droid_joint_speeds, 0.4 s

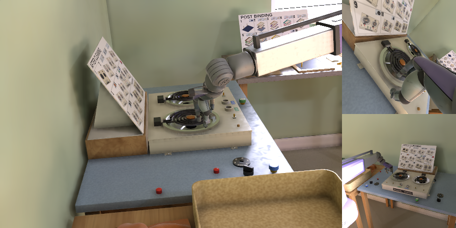R joints -22 82 242 -38 -81 92, 778 168 108, 0 -1 -100, 43 -91 1, 18, tips 15 21 121, 16 73 123, 6 36 86, -8 31 78, -18 32 70. Torso joints 692. Base. Camera 732 1395 662, 11 -91 -39, -99 -9 -8

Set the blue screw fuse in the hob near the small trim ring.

[-0.17, -0.10, -0.249, 0.18, 0.86, -1.09, 0.76, -0.005, -0.039, 0.010, -0.005, 0.041, 0.006, 0.000, 0.002, 0.009, 0.000, 0.004, 0.007, 0.000, 0.002, 0.005, 0.000, 0.000, 0.000, 0.000]
